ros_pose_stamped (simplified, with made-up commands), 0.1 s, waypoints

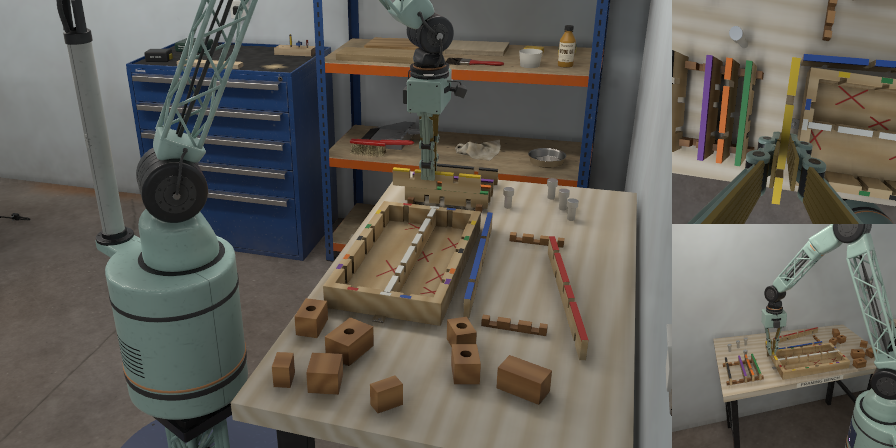R 591 -268 975, 2 1 -100, -90 -43 -2, 11. Base. Camera -787 -1360 1682, 62 65 -44, 71 -71 -4
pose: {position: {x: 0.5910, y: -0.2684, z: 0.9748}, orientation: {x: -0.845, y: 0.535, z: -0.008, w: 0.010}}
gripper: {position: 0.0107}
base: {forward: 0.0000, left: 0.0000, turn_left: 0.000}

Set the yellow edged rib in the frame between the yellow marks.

pose: {position: {x: 0.5344, y: -0.2937, z: 0.9718}, orientation: {x: -0.845, y: 0.535, z: 0.000, w: 0.000}}
gripper: {position: 0.0002}
base: {forward: 0.0000, left: 0.0000, turn_left: 0.001}
